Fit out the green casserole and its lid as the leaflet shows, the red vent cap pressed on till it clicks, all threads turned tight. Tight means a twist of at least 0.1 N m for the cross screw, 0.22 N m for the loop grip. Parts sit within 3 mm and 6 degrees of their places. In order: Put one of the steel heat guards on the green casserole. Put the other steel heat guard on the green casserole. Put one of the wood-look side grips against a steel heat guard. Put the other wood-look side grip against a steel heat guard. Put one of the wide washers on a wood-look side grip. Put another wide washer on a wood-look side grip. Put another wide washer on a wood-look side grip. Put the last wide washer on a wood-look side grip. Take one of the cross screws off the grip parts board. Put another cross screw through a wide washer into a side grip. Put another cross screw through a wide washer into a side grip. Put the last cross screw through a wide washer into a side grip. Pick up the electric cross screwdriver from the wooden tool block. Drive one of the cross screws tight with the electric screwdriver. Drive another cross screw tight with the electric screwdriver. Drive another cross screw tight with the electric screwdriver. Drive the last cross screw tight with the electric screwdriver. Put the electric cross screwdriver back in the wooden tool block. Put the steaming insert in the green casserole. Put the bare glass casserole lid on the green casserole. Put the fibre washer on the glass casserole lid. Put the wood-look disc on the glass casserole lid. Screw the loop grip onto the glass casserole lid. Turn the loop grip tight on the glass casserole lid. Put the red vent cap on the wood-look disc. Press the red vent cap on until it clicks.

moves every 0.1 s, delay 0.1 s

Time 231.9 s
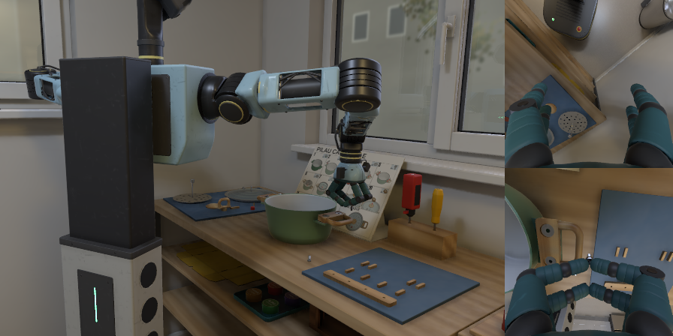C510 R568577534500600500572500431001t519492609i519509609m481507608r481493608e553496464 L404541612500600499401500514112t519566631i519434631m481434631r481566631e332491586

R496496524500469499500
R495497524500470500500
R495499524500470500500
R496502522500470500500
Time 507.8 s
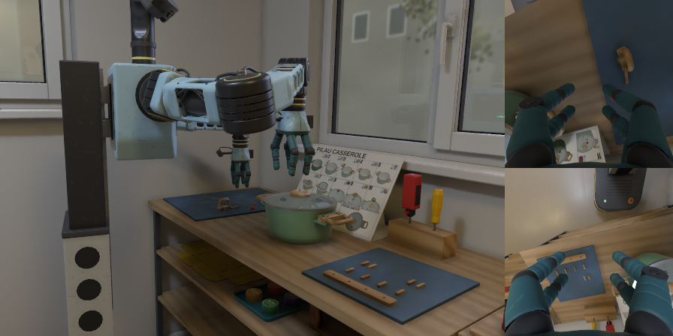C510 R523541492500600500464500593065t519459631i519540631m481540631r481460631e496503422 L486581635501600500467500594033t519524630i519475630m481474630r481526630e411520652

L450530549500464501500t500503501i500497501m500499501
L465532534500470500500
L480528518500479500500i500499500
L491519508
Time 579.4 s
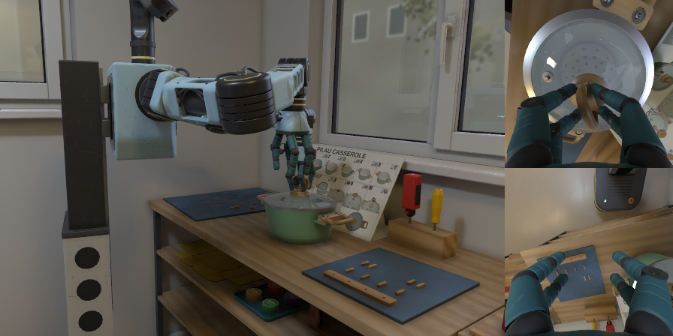C510 R523541491500600500464500593065t519459631i519540631m481540631r481460631e496503422 L540571578500600500566500575015t519508630i519476630m481491630r481522630e472518612

L498507501500549501500
L498508501500549501500
L497508501500549500500
L497508501500548500500
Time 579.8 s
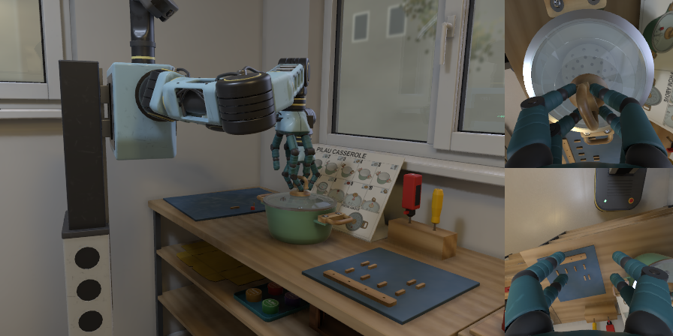C510 R523541491500600500464500593065t519459631i519540631m481540631r481460631e496503423 L540571578500600500595500531015t519508630i519476630m481491630r481522630e472517612

L497507501500540500500
L499500501500493500500
hold
hold
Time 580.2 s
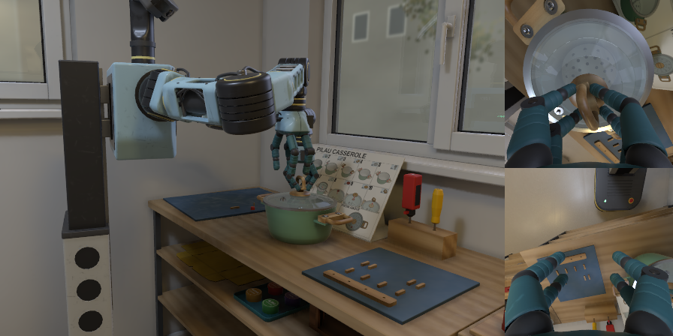C510 R523541491500600500464500593065t519459631i519540631m481540631r481460631e496503423 L540571578500600500600500506015t519508630i519478630m481490630r481521630e472516613

Li500531485r500471486
hold
hold
hold
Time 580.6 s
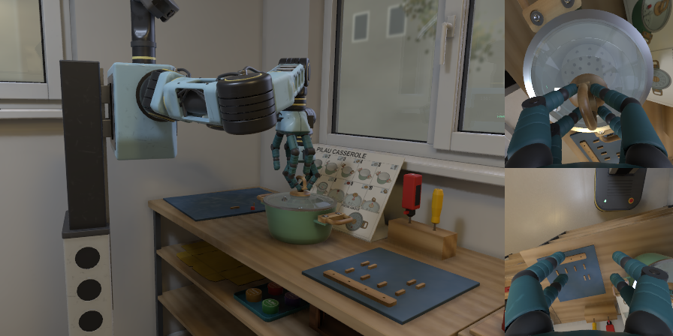C510 R523541492500600500464500593065t519459631i519540631m481540631r481460631e496503422 L541571578500600500598500518015t519509630i519478630m481489630r481520630e472516613

L499504501500500500500
L499506501500501500500
L499507501500504500500
L499507501500506500500
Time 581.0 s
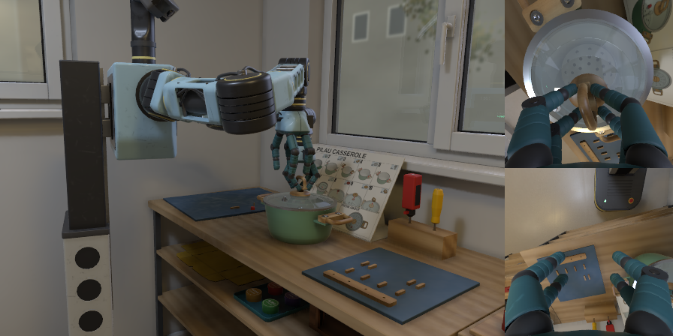C510 R523541491500600500464500593065t519459631i519540631m481540631r481460631e496503422 L541571578500600500599500517015t519508630i519478630m481490630r481520630e472516613

L499507501500509500500
L499508501500510500500
L499508501500509500500
L499507501500508501500t500478487i500533484m500533477r500469484
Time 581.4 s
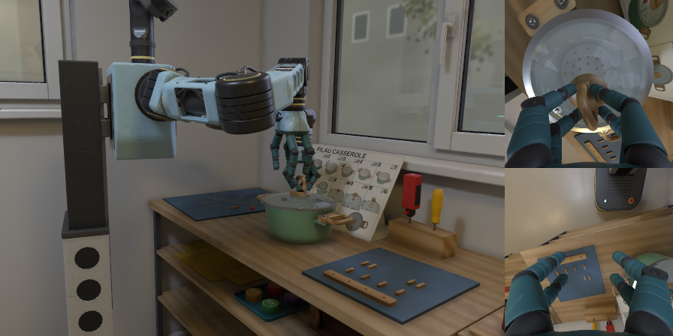C510 R523541491500600500464500593065t519459631i519540631m481540631r481460631e496503423 L541571578500600500600500509015t519508629i519476630m481490629r481522630e472516613

Li500534484m500532479r500468484
hold
L498507501500502500500
hold
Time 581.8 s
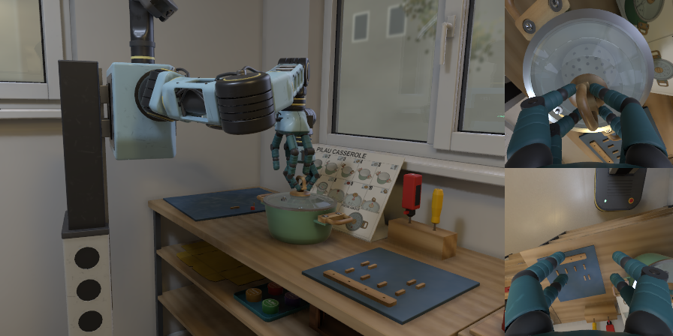C510 R523541491500600500464500593065t519459631i519540631m481540631r481460631e496503423 L541571578500600500600500504015t519507629i519476630m481490629r481522630e472516612

hold
hold
L498505501500500500500
L499503501
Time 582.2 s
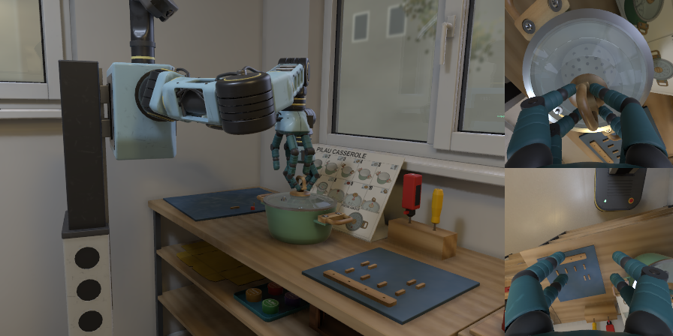C510 R523541491500600500464500593065t519459631i519540631m481540631r481460631e496503423 L541571578500600500600500504015t519507629i519477630m481490629r481522630e472516613

L499502501
L498502501500500500500
hold
hold
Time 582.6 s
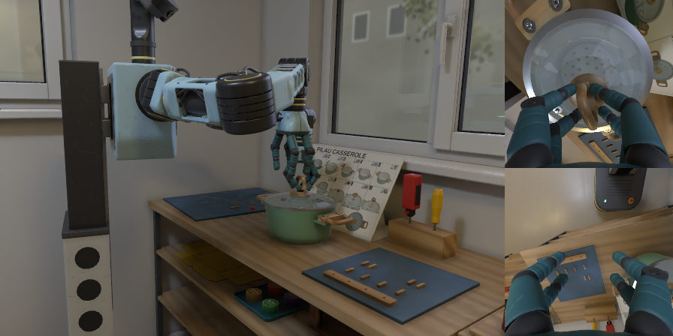C510 R523541492500600500464500593065t519459631i519540631m481540631r481460631e496503423 L541571578500600500600500506015t519508629i519477630m481490629r481522630e472516613

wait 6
L498500501
L498498501500501500500
L499497501500503500500
L500496500500505500500
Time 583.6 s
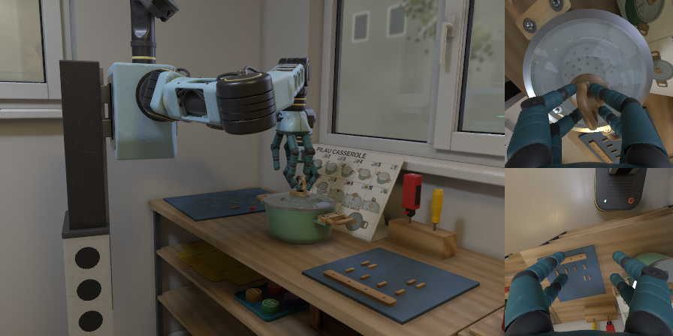C510 R523541492500600500464500593065t519459631i519540631m481540631r481460631e496503422 L541571578500600500600500505015t519508629i519477630m481490630r481521630e472516613

L500497499500505500500
Lt499480489i500530487m500531481r500472487
L499498500t499485492i501523491m500525486r501479491
L498499500
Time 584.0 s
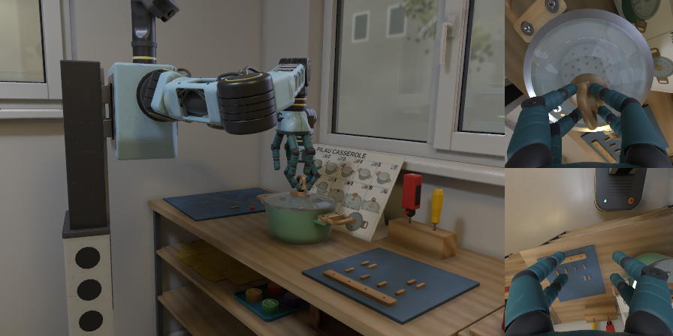C510 R523541492500600500464500593065t519459631i519540631m481540631r481460631e496503422 L541570578500600500600500501015t519508630i519477630m481490630r481521630e472515612

L498500501t499484492
L498501501
hold
hold
hold
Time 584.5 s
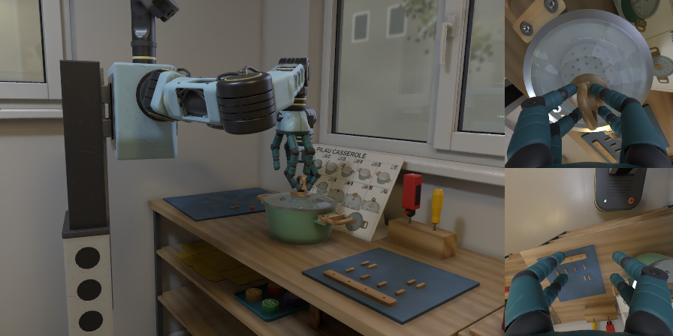C510 R523541491500600500464500593065t519459631i519540631m481540631r481460631e496503422 L541571578500600500600500500015t519509630i519477630m481489630r481521630e472515612

hold
Lt500481490i500526489m500528483r500475489
Lt500479489i500530487m500531480r500472487
Lt500477487i500533484m500534477r500469484
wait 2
L499499501
L499498500
L499497500500498500500
L499496500500496500500t499482490i500526489m500528483r500476489
L499496500500496500500t499483491i501524491m500527485r501478491
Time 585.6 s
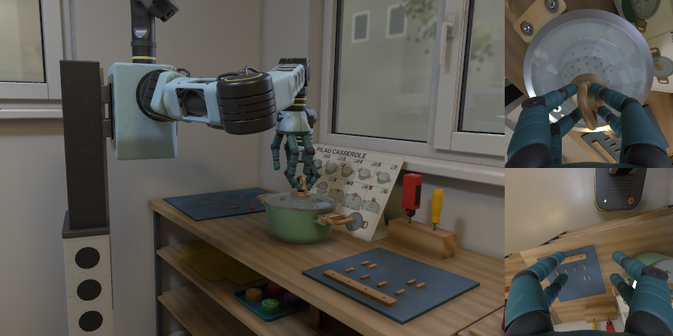C510 R523541492500600500464500593065t519459631i519540631m481540631r481460631e496503422 L541570578500600500600501502015t519508630i519477630m481490630r481521630e472515612

L498497500t499480489i501527488m500530481r501474488
L498498500t499481490i501527489m500529482r501475489
L498499500t499484492i501522491m500526485r501479492
L498500500
L498501500
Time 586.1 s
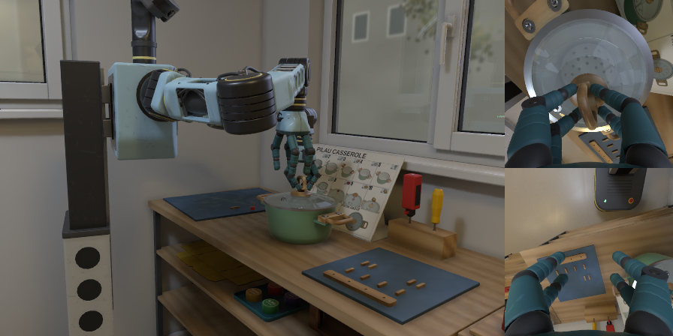C510 R523541492500600500464500593065t519459631i519540631m481540631r481460631e496503422 L541570578500600500600500505016t519509630i519477630m481489630r481521630e472515612

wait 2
Lt500486494i500518494m500521489r500483494
Lt500495498i500507498m500508497r500493498
Lt500501500i500499500m500499500r500501500
Lt500503500i500497500m500497500r500503500
Lt500505500i500495500m500495500r500505500
Lt500517500i500488500m500485500r500512500
Lt500517500i500490500m500485500
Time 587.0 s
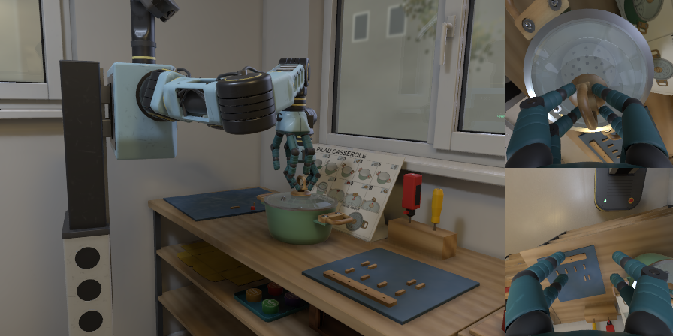C510 R523541492500600500464500593065t519459631i519540631m481540631r481460631e496503422 L541571578499600500600501504024t519513630i519473630m481486630r481525630e472516612

Lt500512501i500496501m500489501r500505501
Li500503501r500498501
Li500507501r500494501
Li500506500
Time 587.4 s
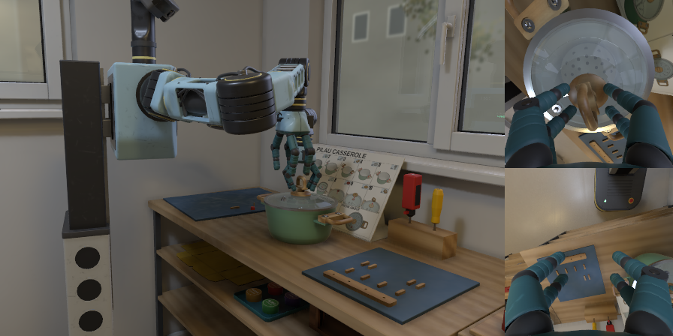C510 R523541492500600500464500593065t519459631i519540631m481540631r481460631e496503422 L541571578500600500600500504044t519528631i519468631m481473631r481532631e472516612

hold
hold
hold
L499486501t500495500i500505500m500505500r500495500
L498472503
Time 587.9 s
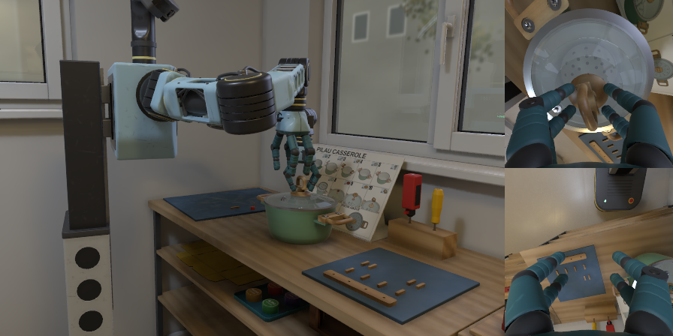C510 R523541492500600500464500593065t519459631i519540631m481540631r481460631e496503422 L541571578499600500600501504039t519528631i519473631m481473631r481527631e472515612

L493453511t500496499i500505499m500505499r500495499
L485445523t500489497i500516496m500517495r500483495
L473456543t500499500i500501500m500501500r500499500
L464476559500500500500
